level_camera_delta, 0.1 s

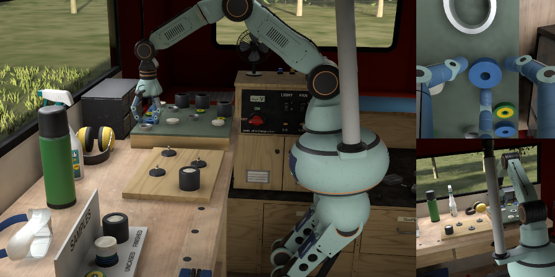R -209 534 1747, 1 100 1, -69 0 72, 52, tips 0 -34 146, 29 17 146, -29 17 147. Base. Camera 609, 0 33 94, 100 0 0

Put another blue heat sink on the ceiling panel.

R500500500500500500494t500504500i496497500m505497500 B500500500
